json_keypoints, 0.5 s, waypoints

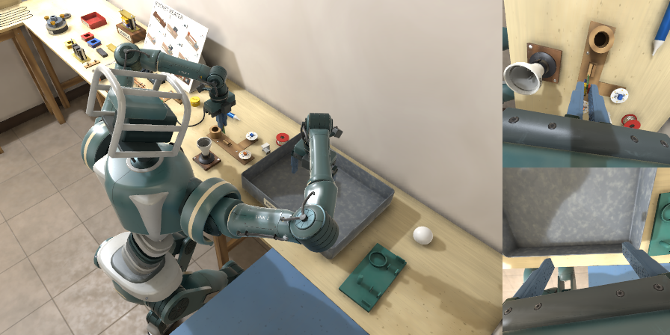R 334 -356 213, 0 0 -100, 0 -100 0, 110. L 446 97 119, 0 0 -100, 98 -18 0, 9. Base. Camera -382 -702 1109, 53 43 -74, 60 -80 -3
{"right": {"points": [334.1, -355.7, 332.8, 334.1, -290.7, 212.8, 334.1, -420.7, 212.8]}, "left": {"points": [445.8, 97.1, 239.4, 460.1, 94.0, 119.4, 431.2, 99.2, 119.4]}, "base": [0.0, 0.0, 0.000]}

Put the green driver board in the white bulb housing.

{"right": {"points": [333.9, -355.7, 333.0, 333.9, -290.7, 213.0, 333.9, -420.7, 213.0]}, "left": {"points": [357.2, 101.9, 281.8, 370.8, 99.0, 161.8, 343.1, 104.0, 161.9]}}
